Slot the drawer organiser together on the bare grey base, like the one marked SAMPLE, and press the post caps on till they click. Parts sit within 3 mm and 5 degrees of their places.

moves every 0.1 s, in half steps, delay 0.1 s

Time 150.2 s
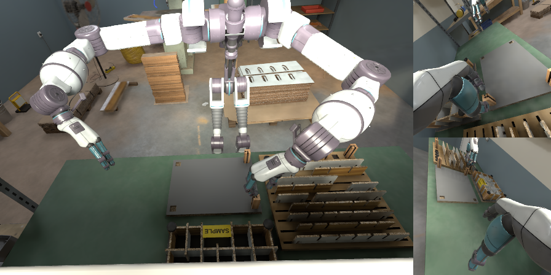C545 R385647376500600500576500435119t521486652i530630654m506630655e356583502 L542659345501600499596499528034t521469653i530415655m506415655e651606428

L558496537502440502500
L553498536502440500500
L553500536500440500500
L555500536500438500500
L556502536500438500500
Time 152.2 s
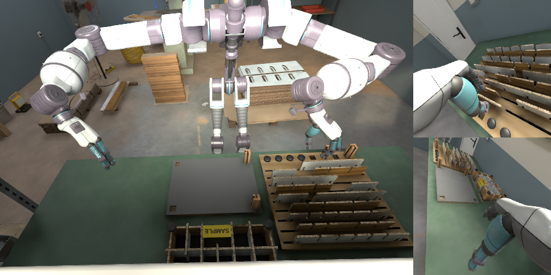C545 R385647376500600500576500435119t521486652i530630654m506630655e356583502 L601658383498600498419500559034t521469653i530415655m506415655e679606458

L547502531505448497500e506438489
L551504533504444499500e509422494
L558506539502444500500e513430506
L560520539504458501500e518464524
L553534534504476499500e519496532
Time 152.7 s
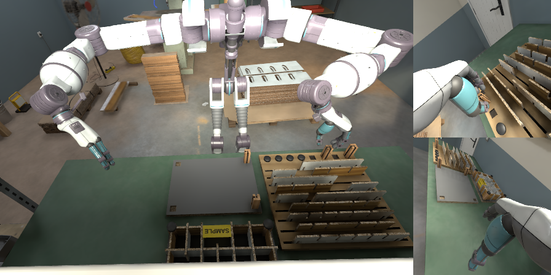C545 R385647376500600500576500435119t521486652i530630654m506630655e356583502 L616659391500600498401500511034t521469653i530415655m506415655e682592458

L533538520504488499500e511508520
L511534508
L498520500
hold
hold
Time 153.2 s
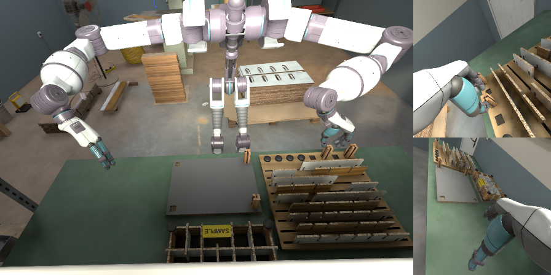C545 R385647376500600500576500435119t521486652i530630654m506630655e356583502 L623667396500600500400500499034t521469653i530415655m506415655e684593462

hold
hold
L502504500
L502516498
L504530499
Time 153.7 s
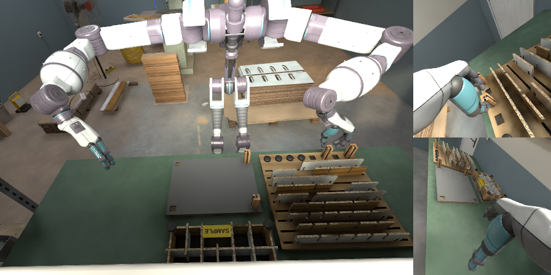C545 R385647376500600500576500435119t521486652i530630654m506630655e356583502 L623667396500600500400500499034t521469653i530415655m506415655e684593463

L504536499498500500500
L502532500t500499500i500503500m500502500
L500518502t500496500i500506500m500505500
L500506500i500506500m500505500
Lt500496501i500506500m500505500
